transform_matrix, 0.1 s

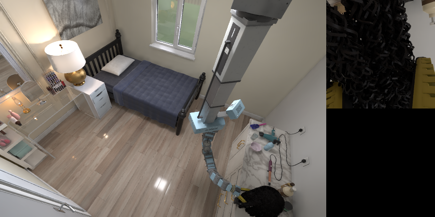R 208 -690 288, 76 -65 0, 65 76 0, 92. Base. Camera -663 -765 1792, 17 62 -77, 98 -21 5
matrix: -0.001 0.651 0.759 0.208 0.000 0.759 -0.651 -0.690 -1.000 -0.001 0.000 0.288; gripper: 0.092
base: 0.000 0.000 0.000

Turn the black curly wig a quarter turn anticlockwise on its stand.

matrix: 0.001 0.645 0.764 0.170 0.001 0.764 -0.645 -0.659 -1.000 0.001 0.000 0.288
